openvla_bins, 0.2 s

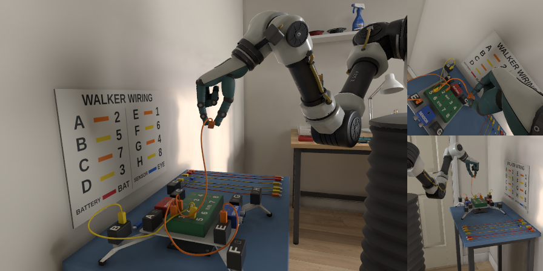R 18 -35 527, -8 97 22, -100 -7 -5, 2, tips 15 35 124, 16 58 126, 7 45 64, -10 42 57, -22 42 52. Base. Camera 324, -4 -99 -16

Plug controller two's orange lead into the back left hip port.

118 110 98 106 138 132 1 128 128 128 128 128 128 128 128 128 128 128 128 128 128 128 128 128 128
